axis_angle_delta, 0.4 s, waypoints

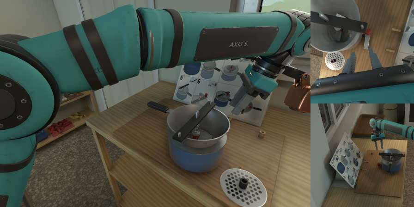R 851 -16 158, -29 27 -92, 65 76 2, 36. Camera 459 -291 424, 35 79 -49, 89 -44 -7

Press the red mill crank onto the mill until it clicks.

position: 0.6 0.1 -7.6; rotation: 0.12 0.18 -0.98 20.0
